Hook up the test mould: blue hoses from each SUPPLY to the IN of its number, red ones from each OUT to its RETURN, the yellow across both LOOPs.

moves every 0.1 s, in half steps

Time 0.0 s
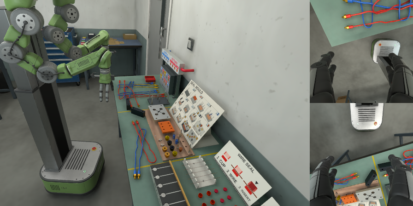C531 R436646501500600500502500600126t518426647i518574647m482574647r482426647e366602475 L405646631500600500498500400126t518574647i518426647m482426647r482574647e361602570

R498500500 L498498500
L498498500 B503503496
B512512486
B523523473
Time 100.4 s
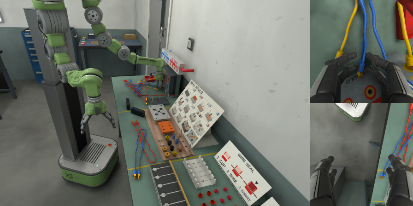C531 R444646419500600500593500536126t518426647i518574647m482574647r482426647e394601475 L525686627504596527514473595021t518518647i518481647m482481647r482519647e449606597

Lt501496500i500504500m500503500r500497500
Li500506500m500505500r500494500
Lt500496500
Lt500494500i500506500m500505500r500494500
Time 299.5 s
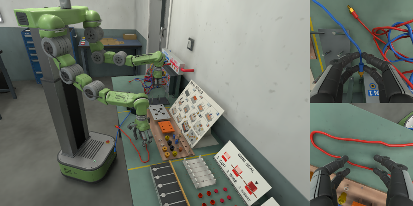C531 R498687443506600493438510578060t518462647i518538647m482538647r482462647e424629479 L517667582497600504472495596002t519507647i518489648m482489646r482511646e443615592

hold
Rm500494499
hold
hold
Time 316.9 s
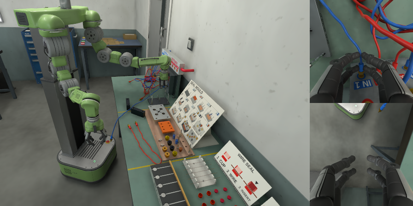C531 R436681430500600501593500535027t518479647i518521646m482522646r482479646e385630487 L532675599501598518477483596001t519506647i518489648m482489646r482511646e454617595

L516496505
L518496505
L520496505
L524496508
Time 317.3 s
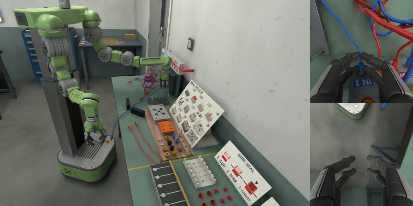C531 R435681430500600501593500535027t518479647i518521646m482522646r482479646e385630487 L534675600500598518477482596001t519506647i518489648m482489646r482511646e457616595

hold
hold
hold
hold
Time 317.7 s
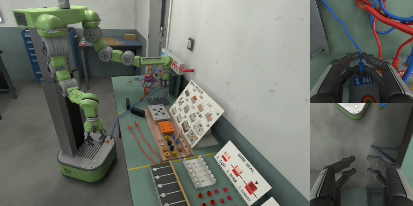C531 R435681430500600501593500535027t518479647i518521646m482522646r482479646e385630486 L535675600501598518477482596001t519506647i518489648m482489646r482511646e458615595

L508498505
L502498502
L496498500
L492498499
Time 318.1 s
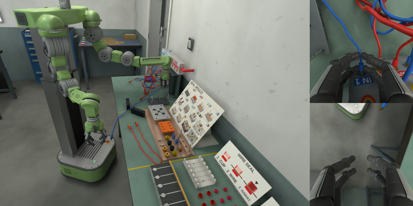C531 R436681430500600501593500536027t518479647i518521646m482522646r482479646e385630486 L534674600501598518477482596001t519506647i518489648m482489646r482511646e457616595

hold
L494498500
hold
hold
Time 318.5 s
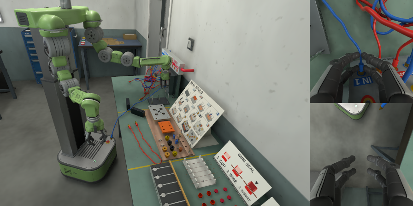C531 R436681430500600501593500535027t518479647i518521646m482522646r482479646e385630487 L534675600501598518477483596001t519506647i518489648m482489646r482511646e456616595

hold
hold
L496498500t500475484i500538475m500534479r500465478
L498498500t500489493i500521488m500519491r500481490
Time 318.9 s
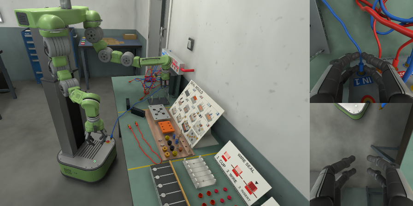C531 R436681430500600501593500535027t518479647i518521646m482522646r482479646e385630487 L534675600501598518477483596001t519506647i518489648m482489646r482511646e456616595

Lt500506499i500500497m500500499r500501499
Lt500512500i500492499m500492501r500508500
Lt500514500i500490499m500491500r500509500
Li500489501m500491501
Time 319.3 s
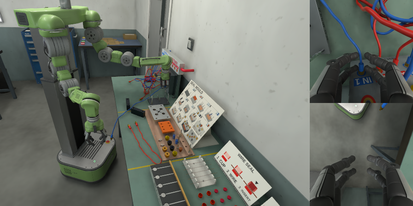C531 R436681430500600501593500535027t518479647i518521646m482522646r482479646e385630487 L534674600501598518477483596016t519517646i518484646m482483646r482517646e456616595

Lt500503500i500495500m500496500r500503500
L496494500498498500500i500501500m500501500r500499500
L490480495496496504500t500492498i500512497m500512497r500489497
L481466485494492506500t500498500i500503500m500503500r500498500
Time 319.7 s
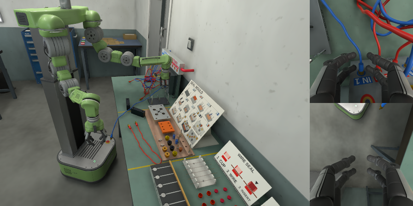C531 R436681430500600501593500535027t518479647i518521646m482522646r482479646e385630487 L533673599500599517476484596021t519519646i518482646m482482646r482518646e456615595

L472456468492482503500t500495499i500507498m500507498r500493498
L461456451490474501500t500502502i500496502m500496502r500504502
L452458437486466499500t500501501i500497501m500497501r500503501
L447464426486462497500
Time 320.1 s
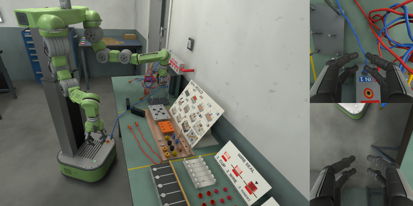C531 R436681430500600501593500535027t518479647i518521646m482522646r482479646e385630487 L526664589498600509459491591017t519517646i518484646m482484646r482516646e451611593

L451474427488462497500
L458482431492460497500
L461490427494456498500
L459496421496454500500
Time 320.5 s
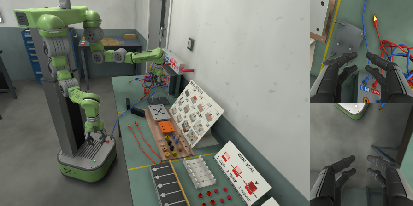C531 R436681430500600501593500535027t518479647i518521646m482522646r482479646e385630487 L518659575499600503436498577019t519517647i518483646m482483647r482518646e442609588

L457498419498452500500
L457498419498452500500e478496473
L457496417498452500500e480504471
L457498417498452500500e482504471
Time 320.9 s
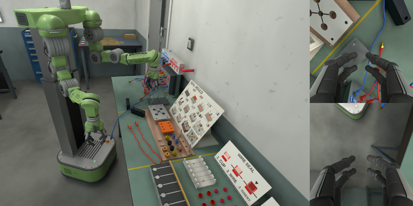C531 R436681430500600501593500536027t518479647i518521646m482522646r482479646e385630487 L507659554500600501411499545019t519517647i518482646m482483647r482518646e437608582

L457506417498452498500e482500471
L457516415498454500500e484508469
Re502500498 L457528413498456500500e490516465
L459536413498458500500e492514465
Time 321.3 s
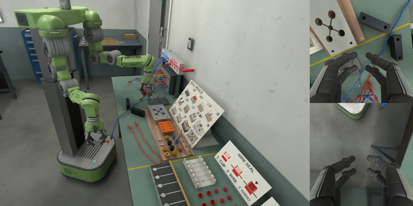C531 R436681430500600501593500535027t518479647i518521646m482522646r482479646e385630487 L498663535500600501401500511019t519517647i518482646m482483647r482518646e433610575

Re502498498 L461538413496458500500e492508463
L461540413498458500500
L461540415498458500500
L461538415496460498500
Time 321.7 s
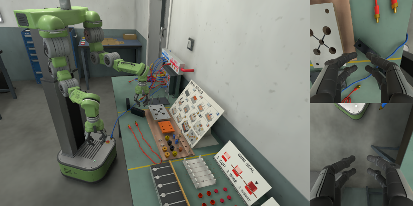C531 R436681430500600501594500535027t518479647i518521646m482522646r482479646e385630487 L490672515500600500402500479019t519517647i518482646m482483647r482518646e432610566

L463536421498462498500
L466532430498466500500
L477522450496476500500
L486512473498486500500
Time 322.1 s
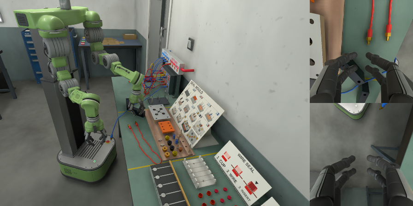C531 R436681430500600501593500535027t518479647i518521646m482522646r482479646e385630487 L483679499500600500410500456019t519517647i518482646m482483647r482518646e432610557

L495504490498494500500
L498500500
hold
hold
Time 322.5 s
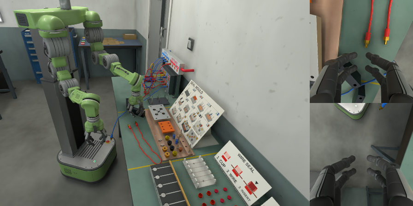C531 R436681430500600501593500535027t518479647i518521646m482522646r482479646e385630487 L483680498500600499412500453019t519517647i518482646m482483647r482518646e431610556

hold
hold
L500496504
hold
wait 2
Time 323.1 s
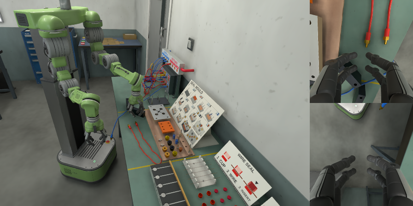C531 R436681430500600501593500535027t518479647i518521646m482522646r482479646e385630487 L483679498500600499411500454019t519517647i518482646m482483647r482518646e431610557

B500495500
B501484500
B502471501
B503461501
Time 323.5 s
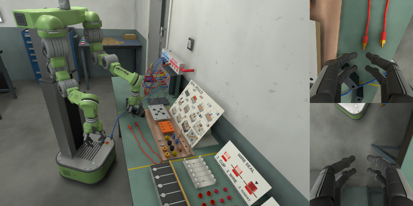C531 R435680425500600500593500536027t518479647i518521646m482522646r482479646e384630480 L482679493500600498412499453019t519517647i518482646m482483647r482518646e430610550

B504455500
B504455500
B503461501
B502472501
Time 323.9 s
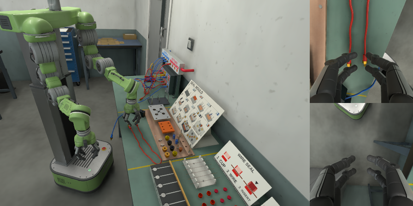C531 R432682403500600502593499536027t518479647i518521646m482522646r482479646e381630461 L479680472500600500412500453019t519517647i518482646m482483647r482518646e427610531

B501486500
hold
hold
R500498504498500500500
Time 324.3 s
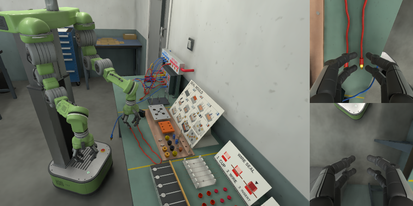C531 R431680402500600501593500536027t518479647i518521646m482522646r482479646e380630458 L478679470500600499412500453019t519517647i518482646m482483647r482518646e427610528

hold
hold
hold
hold
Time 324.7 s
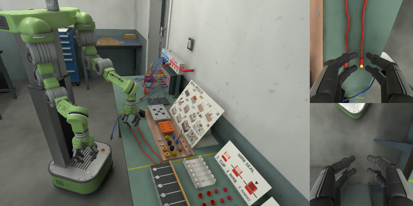C531 R431681401500600501593500536027t518479647i518521646m482522646r482479646e380630458 L478680469500600499412500453019t519517647i518482646m482483647r482518646e427610528

hold
hold
L498500504
Re502498498 L496514504500498500500e498516502
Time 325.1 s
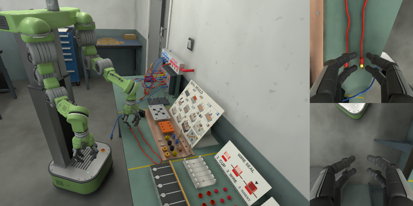C531 R431681401500600500593500536027t518479647i518521646m482522646r482479646e380630458 L478680470500600499412500453019t519517647i518482646m482483647r482518646e427610528

Re502496498 L494530508500494500500e496532506
L493538510
L495536508
L498530506500498498500
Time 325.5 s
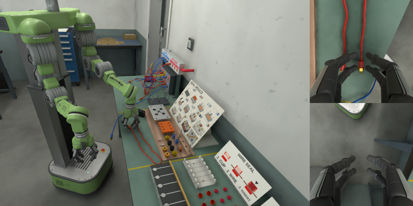C531 R431681401500600500593500536027t518479647i518521646m482522646r482479646e380630458 L477687471500600499413500451019t519517647i518482646m482483647r482518646e426616529

L498526504
L498514502
hold
hold
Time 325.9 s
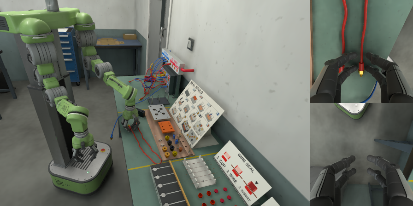C531 R431681401500600500593500536027t518479647i518521646m482522646r482479646e380630458 L477689471501600499413501450019t519517646i518482646m482483646r482517646e426616529

Lr500501501
Lt500498500i500502500m500501501r500499501
Lt500496500i500504500m500504501r500497501
hold
Lt500496500i500504500r500496500
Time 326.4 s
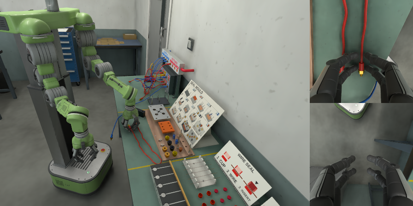C531 R431681401500600500593500536027t518479647i518521646m482522646r482479646e380630458 L477689471501600499413501450012t519513646i518486646m482483647r482517647e426616529

Lt500496500i500504500m500506500r500495500
Lt500496500i500504500r500495500
Lt500496500i500504500r500495500
Lt500496500i500505500m500506500r500495500
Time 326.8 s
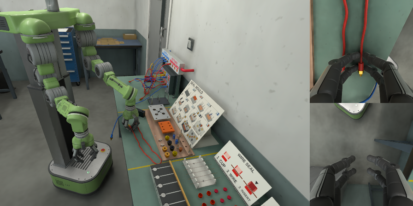C531 R431681401500600500593500536027t518479647i518521646m482522646r482479646e380630458 L478689471501600500413501450004t519509647i518489647m482485647r482513647e426616528

L496512502498500502500t500496500i500505500r500495500
Lt500495500i500505500m500501500r500500499
Lt500494499i500507499r500500499
Lt500493499i500505499
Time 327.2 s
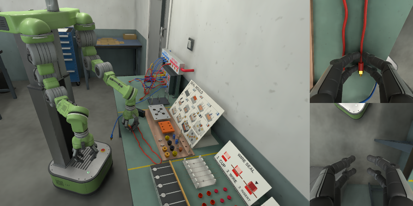C531 R431681401500600500593500536027t518479647i518521646m482522646r482479646e380630458 L478689471501600499413500450002t519508648i518490648m482485647r482513646e426616528

L496514504t500488494i500517492m500516493r500484494
Lt500478488i500531482m500531484r500470485
L496512504t500471481i500542471m500540474r500461475
L496496504m500539475
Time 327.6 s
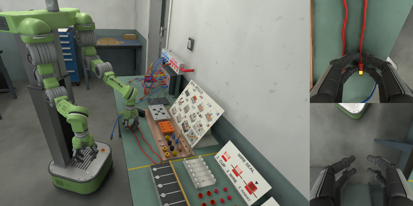C531 R431681401500600500593500536027t518479647i518521646m482522646r482479646e381630458 L477689471501600498413500450001t519507647i518490647m482488646r482510646e426617529

L496478504
L498464502500500500500r500463476
L500464504500500498500
L498478504
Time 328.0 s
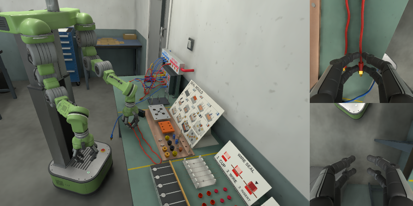C531 R431681401500600500593500536027t518479647i518521646m482522646r482479646e380630458 L477683471502600499413501450001t519507647i518490647m482488646r482510646e425614530

hold
L500498502
hold
hold
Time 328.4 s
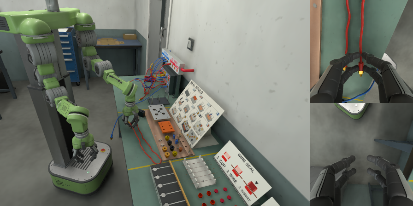C531 R431681401500600500593500536027t518479647i518521646m482522646r482479646e380630458 L477683471501600499413501450001t519507647i518490647m482488646r482510646e425614530

L498498502
hold
L496498502
hold
hold
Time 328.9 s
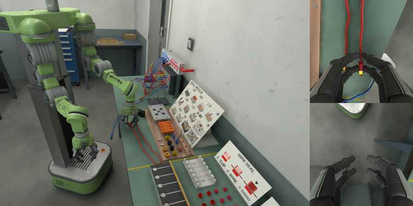C531 R431681401500600500593500536027t518479647i518521646m482522646r482479646e380630458 L477683471501600499413501450001t519507647i518490647m482488646r482510646e425614530

hold
L503492518500508500500
L506484536500518500500
L509478555500528500500
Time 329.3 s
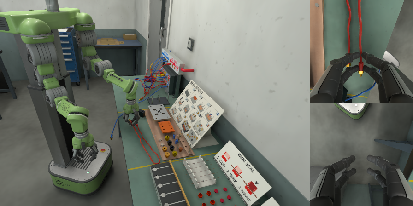C531 R431681401500600500593500536027t518479647i518521646m482522646r482479646e380630458 L478680476501600499409501458001t519507647i518490647m482488646r482510646e425614532

L512474565502534500500
L514472569502536502500
L514472569502536502500
L514472569502536500500
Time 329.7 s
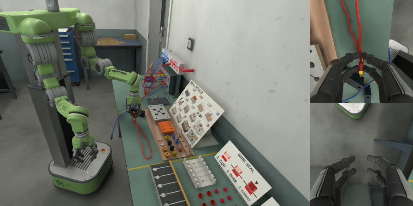C531 R431681401500600500593500536027t518479647i518521646m482522646r482479646e380630458 L481674491501600499401500485001t519507647i518490647m482488646r482510646e423615541

L512474569502536500500
L513476573502532502500
L517480577500530502500
L521484581500528500500
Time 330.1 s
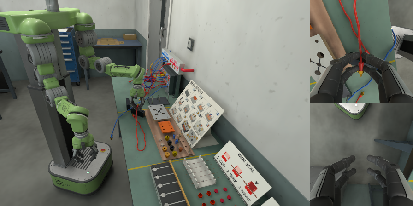C531 R431681401500600500593500536027t518479647i518521646m482522646r482479646e380630458 L485670507500600499400500510001t519507647i518490647m482488646r482510646e421615549

L521488583502526500500
L521490583502524500500
L523490586502524500500
L523490586500524500500
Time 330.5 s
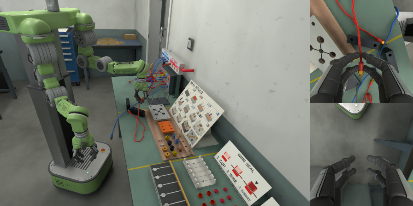C531 R431681401500600500593500536027t518479647i518521646m482522646r482479646e380630458 L490668525500600499404500528001t519507647i518490647m482488646r482510646e420616556

L521492585500524500500
L519490585502528500500
L517490585502530500500
L517490585500532498500
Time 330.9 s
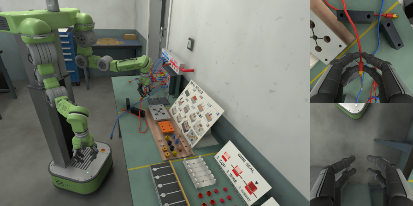C531 R431681401500600500593500536027t518479647i518521646m482522646r482479646e380630458 L494666544500600499413500548001t519507647i518490647m482488646r482510646e421617562

L517492585502534500500
L517492579502534500500
L521492576500534500500
L526494568500530500500
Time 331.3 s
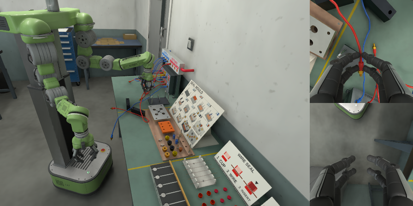C531 R431681401500600500593500536027t518479647i518521646m482522646r482479646e380630458 L498664559500600499426501567001t519507647i518490647m482488646r482510646e423617567

L532496562502528498500
L536498556502528498500
L539496555502528498500
L539492551502528500500
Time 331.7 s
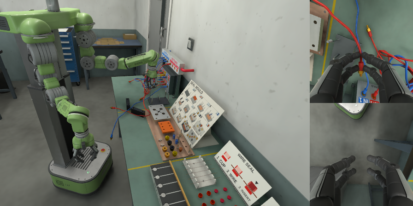C531 R431681401500600500593500536027t518479647i518521646m482522646r482479646e380630458 L506664572500600500442500582001t519507647i518490647m482488646r482510646e431617571

L537488548502526500500
L539484547502522500500
L541482545504522500500
L541478545504522500500
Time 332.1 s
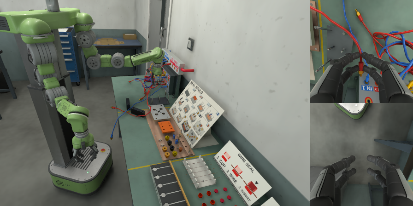C531 R431681401500600500593500536027t518479647i518521646m482522646r482479646e380630458 L516661583499600501458498591001t519507647i518490647m482488646r482510646e441614575

L541478545504520500500
L539478553506516498500
L537480554506512498500
L527484546504508498500
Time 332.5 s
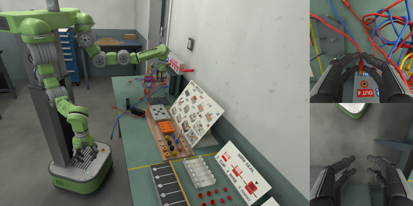C531 R431681401500600500593500536027t518479647i518521646m482522646r482479646e380630458 L526656595498600505471495595001t519507647i518490647m482488646r482510646e451609580

L518488533502506498500
L507492518
hold
hold
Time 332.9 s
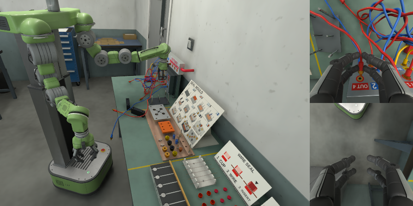C531 R431681402500600500593500536027t518479647i518521646m482522646r482479646e380630458 L527655598499600506472494596001t519507647i518490647m482488646r482510646e453607582

hold
hold
hold
L498498498
hold
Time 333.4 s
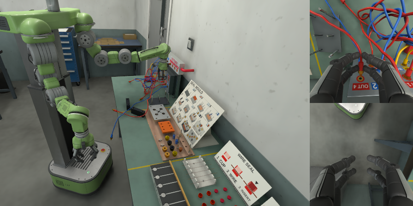C531 R431681402500600500593500536027t518479647i518521646m482522646r482479646e380630458 L527655598499600506472494596001t519507647i518490647m482488646r482510646e453607582

L498498498
hold
hold
L510506505
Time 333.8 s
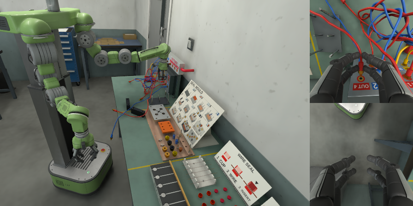C531 R431681401500600500593500536027t518479647i518521646m482522646r482479646e380630458 L528656598499600506472494596001t519507647i518490647m482488646r482510646e453607582

L521512509
L523512510
L518508507
L516500505
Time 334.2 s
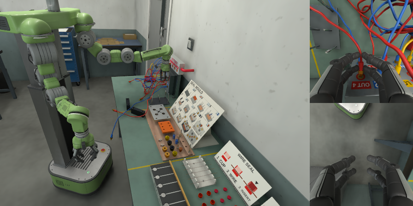C531 R431681401500600500593500536027t518479647i518521646m482522646r482479646e380630458 L533658600498600506473494596001t519507647i518490647m482488646r482510646e458606583

L516494505
L520496507
L520498507
L516498505
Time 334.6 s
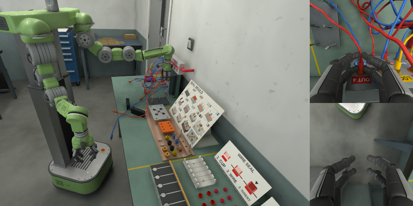C531 R431681401500600500593500536027t518479647i518521646m482522646r482479646e380630458 L535657600498600506473494596001t519507647i518490647m482488646r482510646e461602584

Li500541472
L510500505
hold
L508500505
L504500502
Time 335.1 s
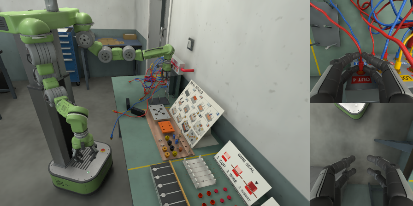C531 R431681401500600500593500536027t518479647i518521646m482522646r482479646e380630458 L535657600498600506473494596001t519507647i518490647m482488646r482510646e461602584

L498500502
L494500500
L492500499
L492500499
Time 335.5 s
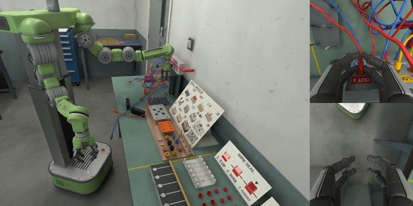C531 R432681401500600500593500536027t518479647i518521646m482522646r482479646e380630458 L535657600499600506473494596001t519507647i518490647m482488646r482510646e460603583

hold
hold
L496500500t500475484i500537475m500534479r500466479
Lt500489492i500521488m500519490r500482491
